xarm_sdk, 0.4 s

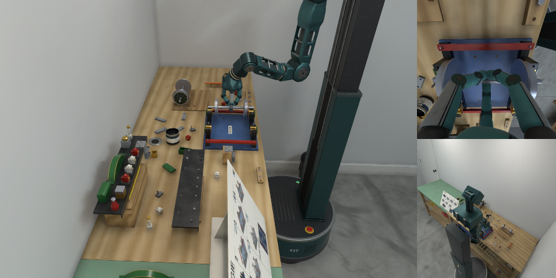R 387 78 92, -1 -1 -100, -87 50 0, 5, tips 0 -7 152, 6 3 152, -16 9 154. Base. Camera 430 1420 854, 4 -81 -58, -100 -5 1
arm.set_servo_cartesian([386.8, 77.9, 92.3, 179.9, -0.4, -120.1])
arm.set_gripper_position(28)
arm.move_thumb(0.0, -6.6, 151.8)
arm.move_index(5.9, 3.4, 151.7)
arm.move_middle(-16.3, 9.4, 153.6)
base.move(0.0, 0.0, 0.0)

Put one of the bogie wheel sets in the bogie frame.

arm.set_servo_cartesian([386.2, 77.9, 90.3, 180.1, 0.2, -120.4])
arm.set_gripper_position(0)
arm.move_thumb(0.0, 4.4, 145.6)
arm.move_index(-8.7, -5.4, 141.1)
arm.move_middle(2.5, -1.0, 142.8)
